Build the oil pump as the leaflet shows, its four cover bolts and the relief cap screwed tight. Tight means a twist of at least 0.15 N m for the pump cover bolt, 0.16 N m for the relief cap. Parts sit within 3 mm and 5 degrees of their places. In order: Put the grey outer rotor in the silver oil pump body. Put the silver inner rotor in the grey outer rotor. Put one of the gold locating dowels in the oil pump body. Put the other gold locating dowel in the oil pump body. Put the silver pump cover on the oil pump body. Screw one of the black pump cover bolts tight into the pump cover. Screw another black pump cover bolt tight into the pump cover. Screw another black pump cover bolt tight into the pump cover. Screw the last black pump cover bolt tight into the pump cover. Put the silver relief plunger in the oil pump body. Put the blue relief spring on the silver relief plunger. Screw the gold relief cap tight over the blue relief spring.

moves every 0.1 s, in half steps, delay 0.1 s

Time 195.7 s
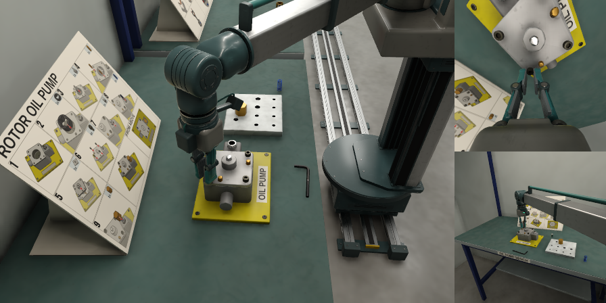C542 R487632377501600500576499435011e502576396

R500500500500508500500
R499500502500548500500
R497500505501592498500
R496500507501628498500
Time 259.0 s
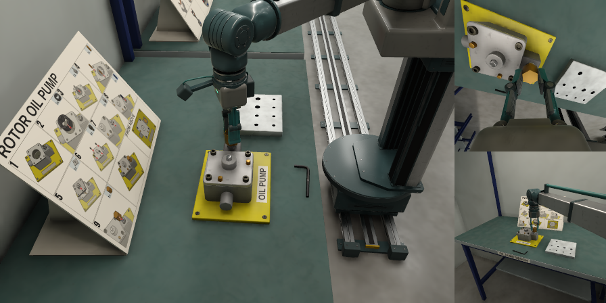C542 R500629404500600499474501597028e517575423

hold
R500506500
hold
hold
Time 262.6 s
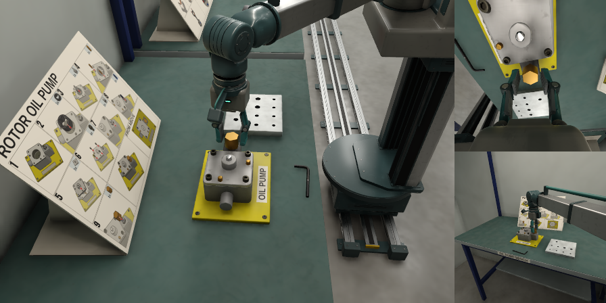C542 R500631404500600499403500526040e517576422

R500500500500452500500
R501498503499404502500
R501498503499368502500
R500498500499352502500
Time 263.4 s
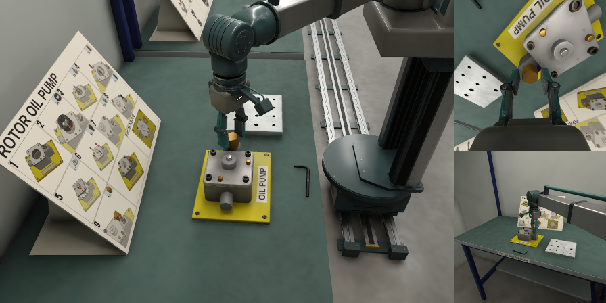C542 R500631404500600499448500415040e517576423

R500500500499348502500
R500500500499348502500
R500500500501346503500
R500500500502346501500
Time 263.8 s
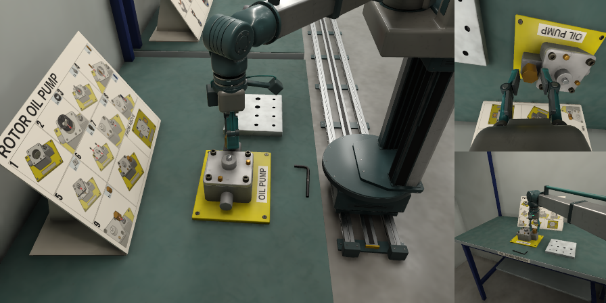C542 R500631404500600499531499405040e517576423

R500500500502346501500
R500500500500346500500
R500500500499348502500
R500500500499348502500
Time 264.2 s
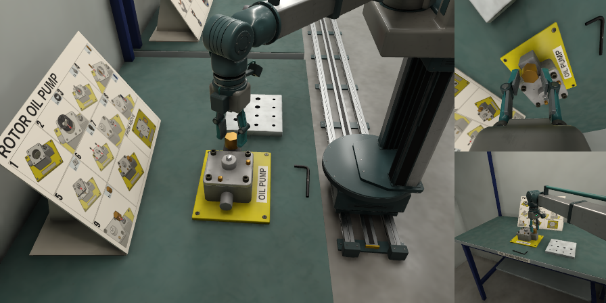C542 R500631404500600499593499463040e517576423

R500500500499348502500
R500500500501346503500
R500500500502346501500
R500500500501346503500
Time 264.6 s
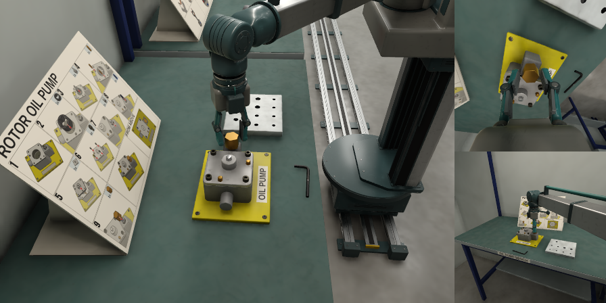C542 R500631404500600499588501548040e517576423

R500500500500346500500
R500500500499346502500
R500500500500348500500
R500500500499356502500
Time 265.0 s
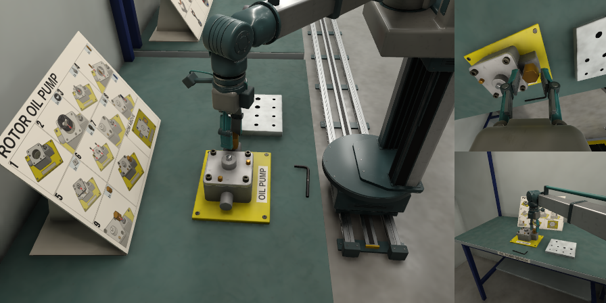C542 R500631404500600499520501598040e517576423

R500500500500396500500
R500500500499442502460
hold
hold
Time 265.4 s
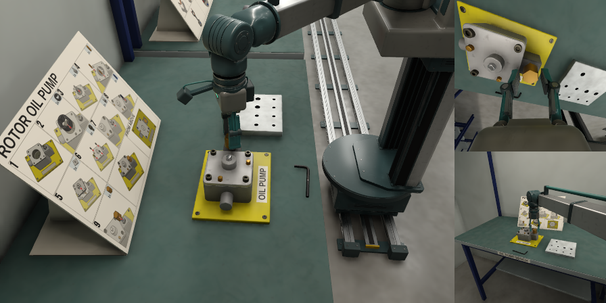C542 R500631404500600499474501597037e517576423

hold
hold
hold
R500500500500508500500
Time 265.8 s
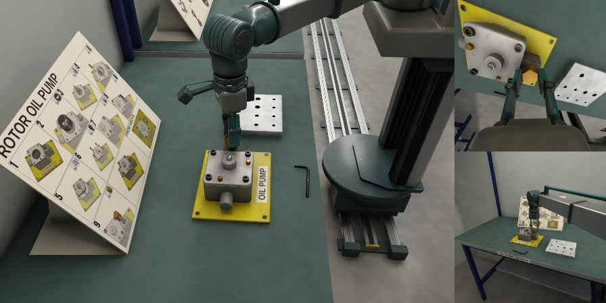C542 R500631404500600499474501597028e517576423

R500500500500548500500
R500500500501596498500
R500500500501632498500
R500500500499648497500
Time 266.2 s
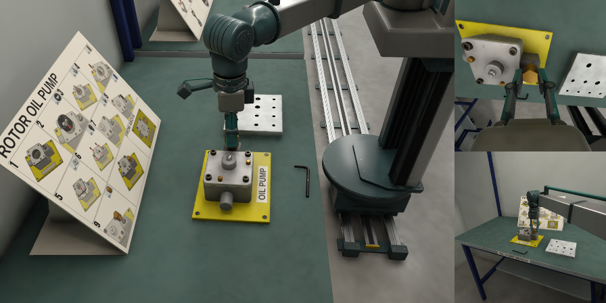C542 R500631404500600499515501599028e517576423

R501500498499652497500
R501500498499654497500
R501500498499654497500
R500500500499654497500
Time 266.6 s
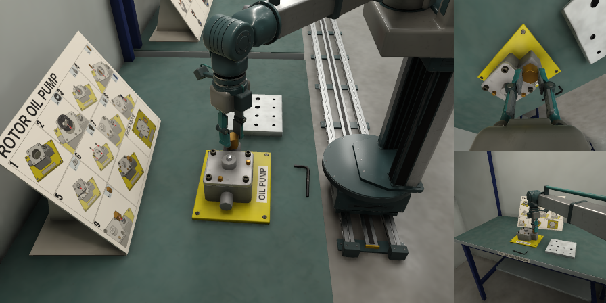C542 R500631404500600499585501552028e517576423

R500500500499652497500
R500500500499652497500
R501500498499652497500
R501500498499654497500
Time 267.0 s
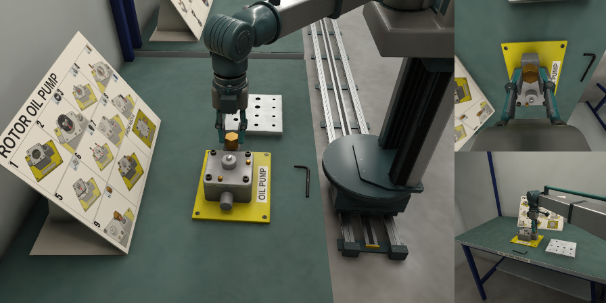C542 R500631404499600499595500469028e517576423

R501500498499654497500
R498500499499654497500
R498500499499654497500
R498500499499654497500
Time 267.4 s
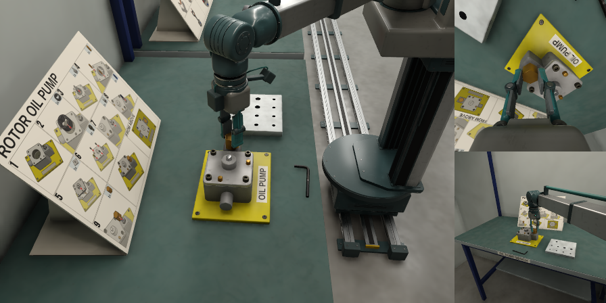C542 R500631404500600500537500407028e517576423

R500500500498654499500
R500500500498654499500
R500500500498654499500
R500500500498652499500
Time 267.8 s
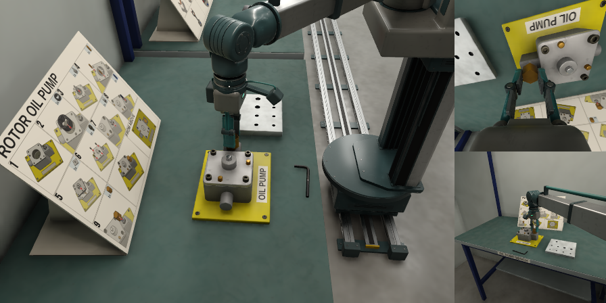C542 R500631404500600500452500412028e517576423

R500500500498652499500
R500500500498652499500
R500500500498654499500
R500500500499646497500
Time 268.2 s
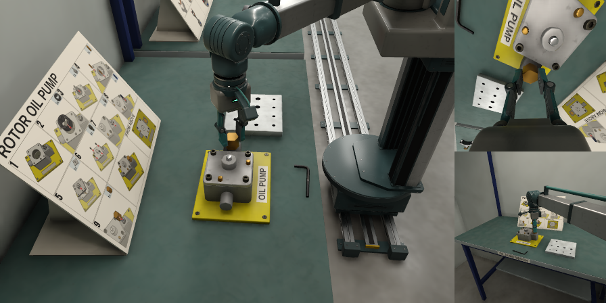C542 R500631404500600499402500479028e517576423

R500500500498606499500
hold
R500500500500522500500
hold
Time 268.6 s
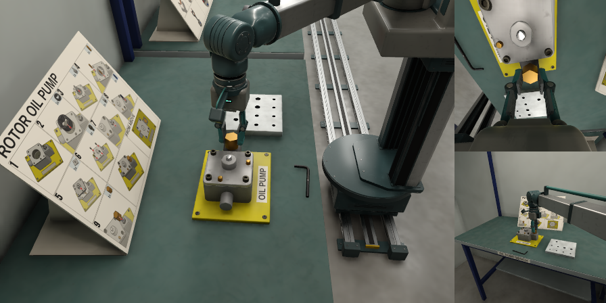C542 R500631404500600499403500525028e517576423

hold
hold
R500500500500500500512
hold
hold
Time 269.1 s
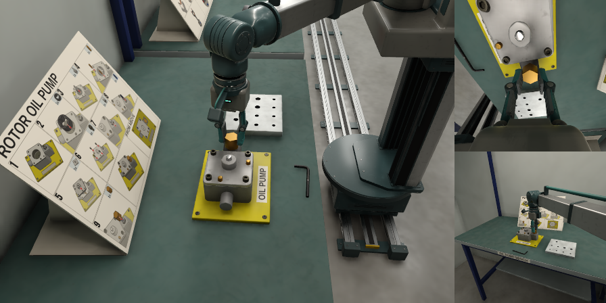C542 R500631404500600499403500526028e517576423

hold
hold
hold
R500500500500474500500
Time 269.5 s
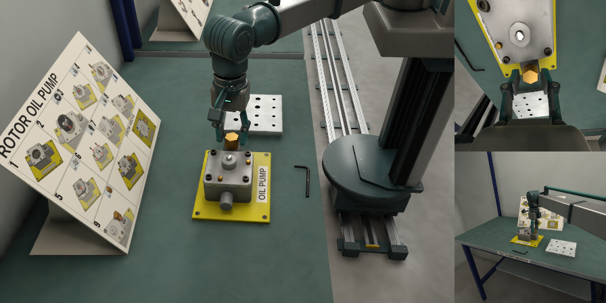C542 R500631404500600499403500526040e517576423

R500500500500426500500
R500500500500382500500
R500500500500358500500
R500500500500350500500
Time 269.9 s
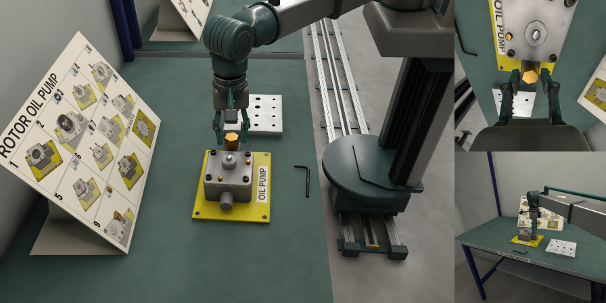C542 R500631404500600499403500474040e517576423

R500500500499348502500
R500500500499346502500
R500500500499346502500
R500500500501346503500
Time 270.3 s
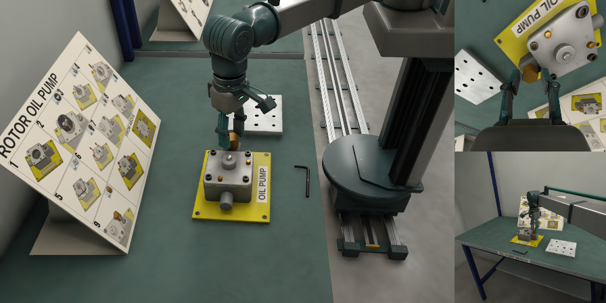C542 R500631404500600499457499410040e517576423

R500500500501348503500
R500500500501348503500
R500500500502348501500
R500500500502346501500
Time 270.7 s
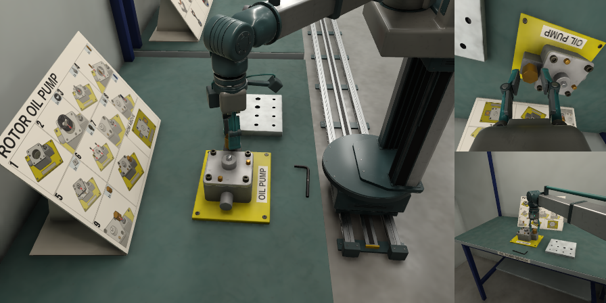C542 R500631404500600499541499409040e517576423

R500500500500346500500
R500500500500346500500
R500500500499346502500
R500500500499346502500
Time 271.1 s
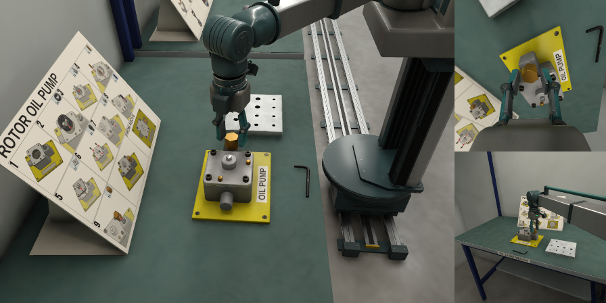C542 R500631404500600499596499474040e517576423

R500500500499348502500
R500500500501348503500
R500500500501348503500
R500500500501346503500
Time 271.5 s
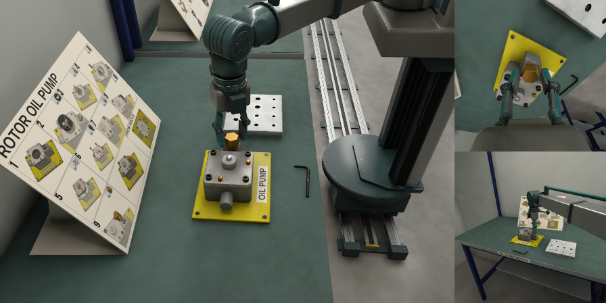C542 R500631404500600499582501557040e517576423

R500500500500346500500
R500500500500346500500
R500500500500348500500
R500500500499374502500
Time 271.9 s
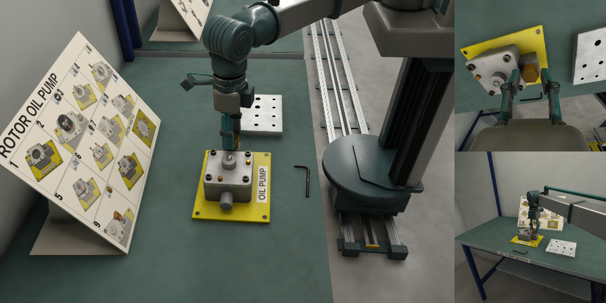C542 R500631404500600499509501600040e517576423

R500500500499420502500
R500500500499462502460
hold
R500500500500498500500
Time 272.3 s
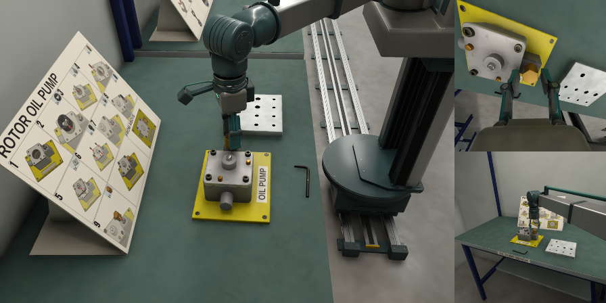C542 R500631404500600499474501596036e517576423

hold
hold
hold
R500500500500526500500
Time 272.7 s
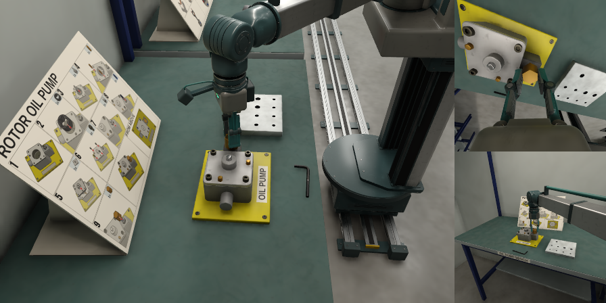C542 R500631404500600499474501597028e517576423

R500500500501572498500
R500500500501616498500
R500500500501642498500
R500500500501650498500
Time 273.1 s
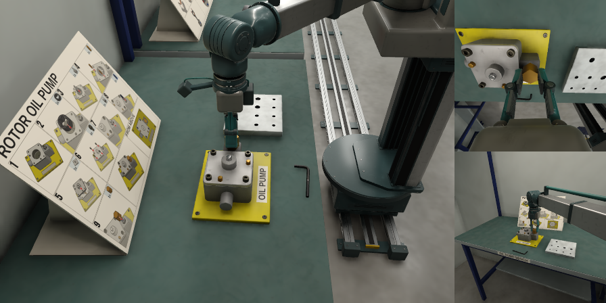C542 R500631404500600499525501597028e517576423

R500500500499654497500
R500500500499654497500
R500500500499654497500
R500500500501654498500
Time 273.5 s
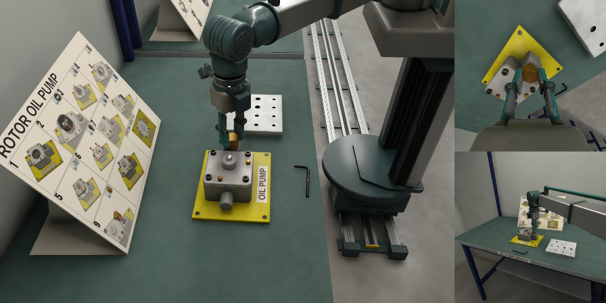C542 R500631404500600499590500543028e517576423

R500500500501654498500
R500500500501654498500
R500500500499652497500
R500500500499652497500
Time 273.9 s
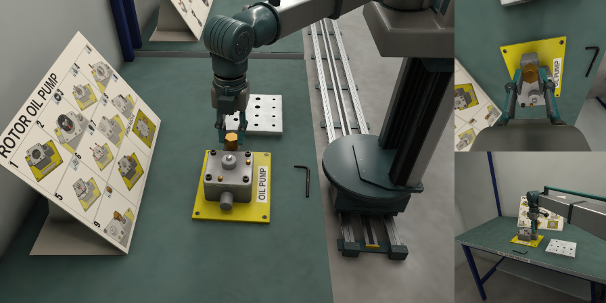C542 R500631404500600499591500458028e517576423

R500500500499652497500
R500500500499654497500
R500500500499654497500
R500500500498654499500
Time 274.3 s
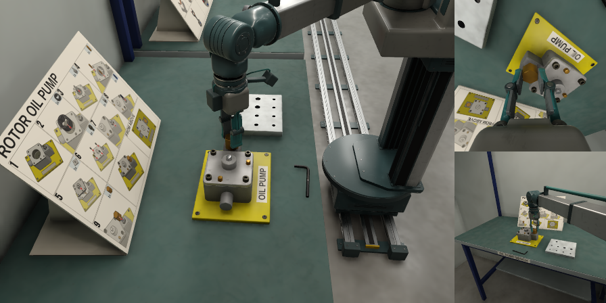C542 R500631404500600500527500404028e517576423

R500500500498654499500
R500500500498654499500
R500500500498654499500
R500500500498654499500
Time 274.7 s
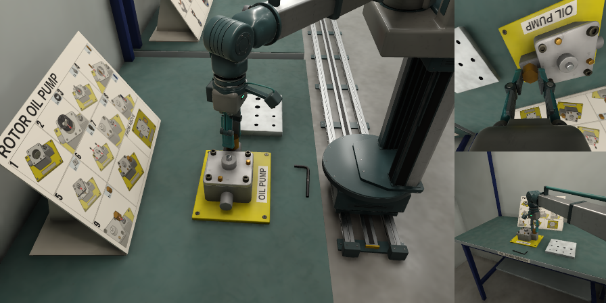C542 R500631404500600500443500418028e517576423

R500500500498654499500
R500500500498652499500
R500500500498652499500
R500500500498626499500
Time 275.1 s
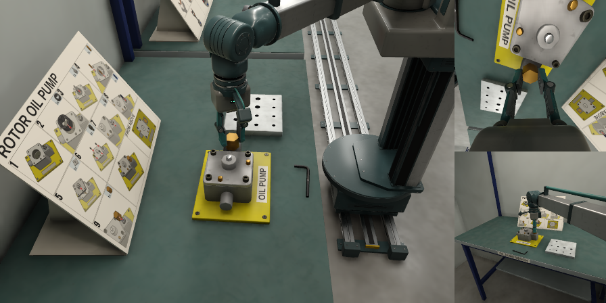C542 R500631404500600500400500490028e517576423

R500500500498582499500
R500500500498538499512
hold
hold
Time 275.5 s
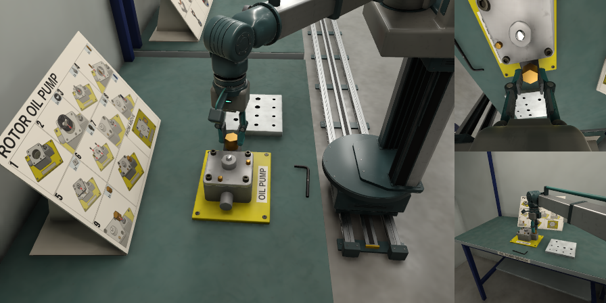C542 R500631404500600499403500526035e517576423

hold
R500500500500474500500
R500500500500430500500
R500500500502388501500
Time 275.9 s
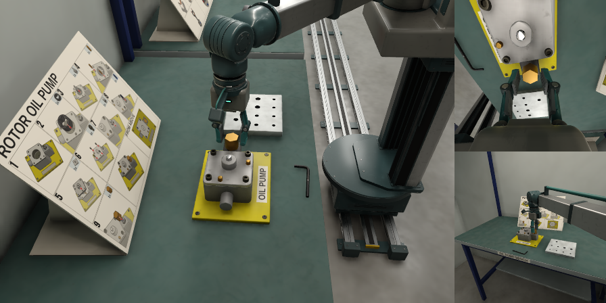C542 R500631404500600499401500514040e517576423

R500500500502364501500
R500500500501356503500
R500500500499354502500
R500500500499352502500
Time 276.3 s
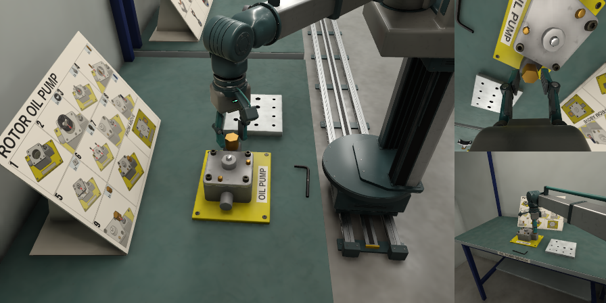C542 R500631404500600499420499439040e517576423

R500500500500352500500
R500500500502352501500
R500500500502354501500
R500500500499354502500
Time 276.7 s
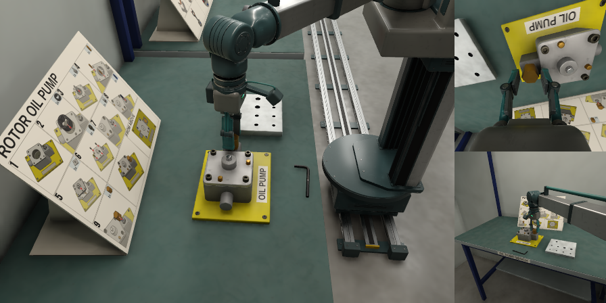C542 R500631404500600499492499400040e517576423

R500500500499354502500
R500500500499352502500
R500500500502352501500
R500500500502352501500
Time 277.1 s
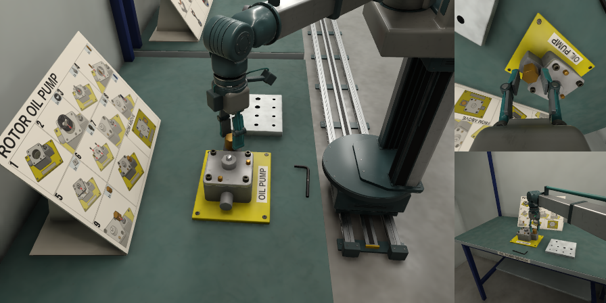C542 R500631404500600499569499428040e517576423

R500500500502354501500
R500500500499354502500
R500500500499354502500
R500500500499352502500
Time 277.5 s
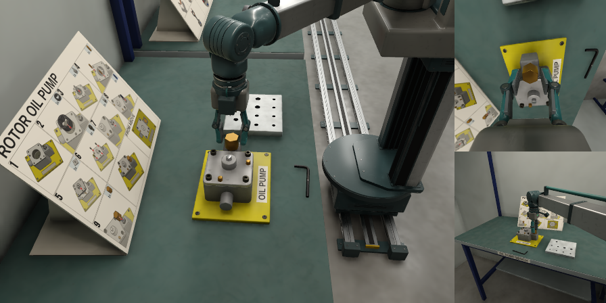C542 R500631404500600499600500502040e517576423

R498500499501352503500
R500500500502378501500
R500500500500422500500
hold
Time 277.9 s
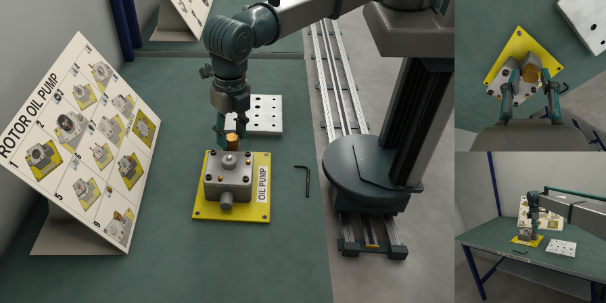C542 R500631404500600499574500568040e517576423

hold
hold
hold
R500500500500500500460
hold
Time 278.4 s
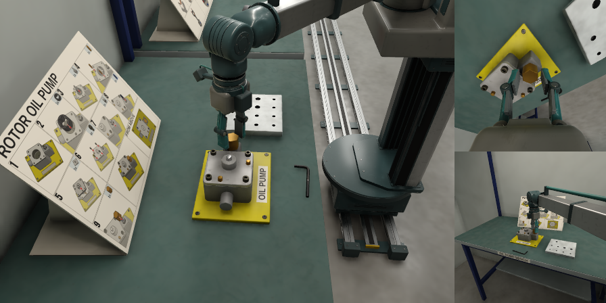C542 R500631404500600499571501571040e517576423

hold
hold
hold
hold
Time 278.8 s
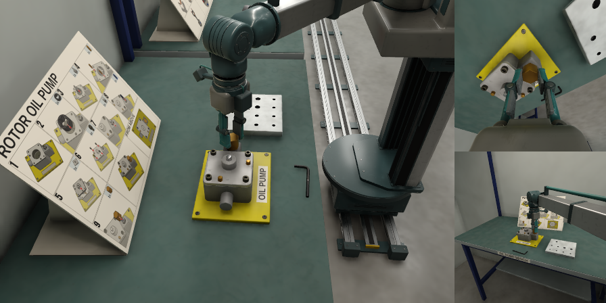C542 R500631404500600499570500571028e517576423

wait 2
R500500500500546500500
R500500500500592500500
R500500500500630500500
R500500500501642498500
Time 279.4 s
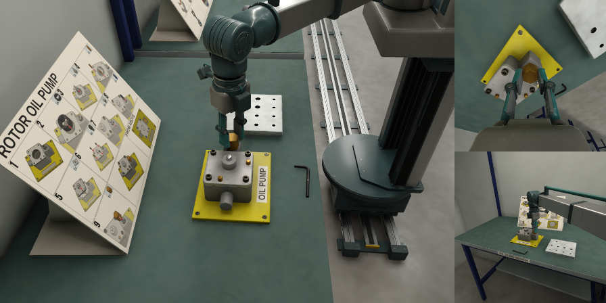C542 R500631404500600499588501548028e517576423

R500500500501646498500
R500500500501646498500
R500500500499646497500
R500500500499646497500
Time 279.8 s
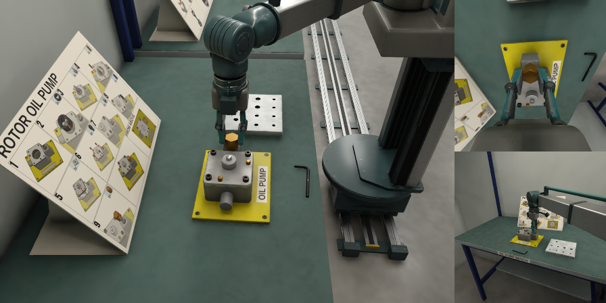C542 R500631404499600499595500468028e517576423

R500500500499646497500
R500500500499646497500
R500500500499646497500
R500500500498646499500
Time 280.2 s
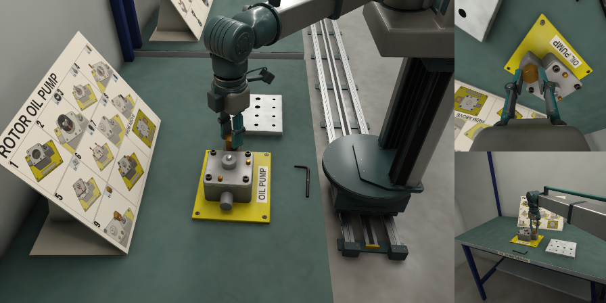C542 R500631404500600500540500408028e517576423

R500500500498646499500
R500500500498646499500
R500500500498646499500
R500500500498638499500
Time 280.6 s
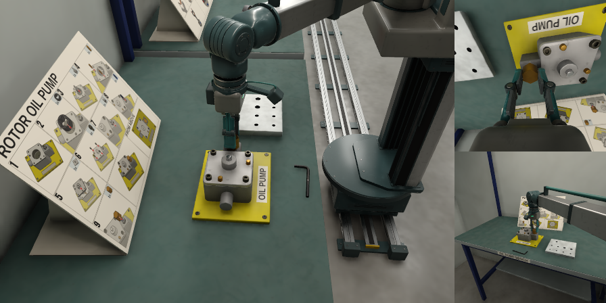C542 R500631404500600500460500409028e517576423

R500500500498600499500
hold
hold
hold
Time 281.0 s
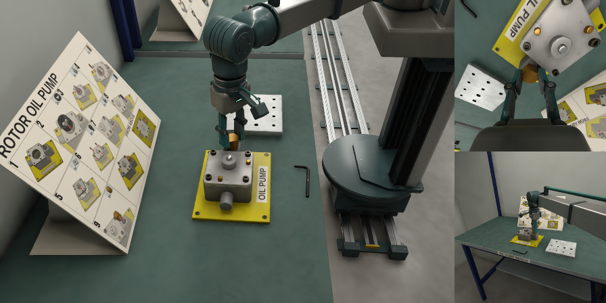C542 R500631404500600499420500440030e517576423

R500500500500506500500
hold
hold
hold
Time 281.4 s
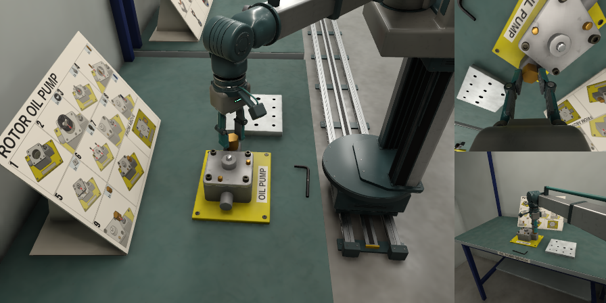C542 R500631404500600499419500442030e517576423

R500500500500504500510
hold
hold
R500500500500502500500
hold
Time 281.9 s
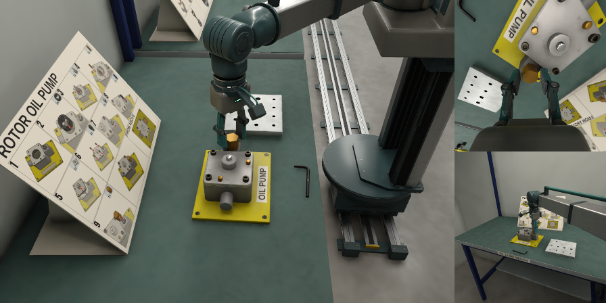C542 R500631404500600499418500443040e517576423

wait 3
R500488500
R500474500
R500446500
R500424500
